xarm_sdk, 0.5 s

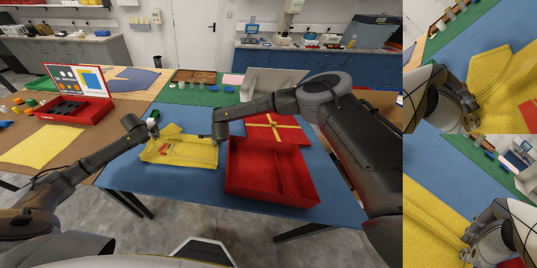R 651 10 17, 0 0 -100, 100 1 0, 6, tips 17 39 135, 25 62 135, 6 61 135, -11 65 131. L 650 375 17, 0 0 -100, -100 0 0, 7, tips 16 -38 134, 25 -60 136, 6 -63 135, -11 -59 131. Base. Head 9 46. Camera 134 13 627, 69 10 -72, 15 -99 0
right.set_servo_cartesian([650.9, 9.9, 17.3, 179.9, -0.1, 90.3])
right.set_gripper_position(51)
right.move_thumb(16.6, 39.1, 134.6)
right.move_index(24.7, 62.1, 135.5)
right.move_middle(6.1, 61.1, 135.4)
right.move_ring(-11.1, 64.9, 131.0)
left.set_servo_cartesian([649.8, 375.3, 17.0, -179.7, -0.1, -90.0])
left.set_gripper_position(61)
left.move_thumb(16.4, -37.6, 134.2)
left.move_index(25.1, -59.7, 135.7)
left.move_middle(6.2, -62.7, 135.3)
left.move_ring(-11.0, -59.3, 131.2)
base.move(0.0, 0.0, 0.0)
head.move(8.5, 45.8)

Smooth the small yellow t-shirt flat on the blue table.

right.set_servo_cartesian([645.1, 10.2, 14.6, 180.1, 0.0, 90.3])
right.set_gripper_position(3)
right.move_thumb(18.1, 48.0, 134.0)
right.move_index(24.9, 51.8, 135.0)
right.move_middle(6.2, 51.9, 135.0)
right.move_ring(-11.0, 56.2, 131.1)
left.set_servo_cartesian([642.4, 375.8, 11.8, -180.3, 0.1, -89.9])
left.set_gripper_position(0)
left.move_thumb(17.7, -45.5, 134.7)
left.move_index(24.5, -50.6, 134.9)
left.move_middle(6.3, -53.9, 135.6)
left.move_ring(-11.0, -51.9, 131.6)
base.move(0.1, 0.0, 0.0)
